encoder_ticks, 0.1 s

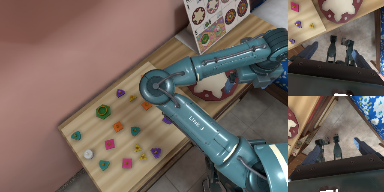R joints 105 52 -88 121 -75 97 -110, 371 -190 1053, 0 0 -100, 0 -100 0, 110. L joints 108 45 -84 127 111 -97 84, 322 143 1073, 0 0 -100, 0 -100 0, 110. Torso joints 389. Base. Camera 37 441 1668, 45 7 -89, -8 -99 -11
3246,2640,1042,3419,1197,3150,791,110,3272,2565,1095,3492,3314,941,2999,110,389,0,0,2048

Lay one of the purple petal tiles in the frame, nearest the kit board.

3247,2640,1042,3419,1197,3150,792,110,3263,2596,1093,3495,3303,936,2970,70,389,0,0,2048
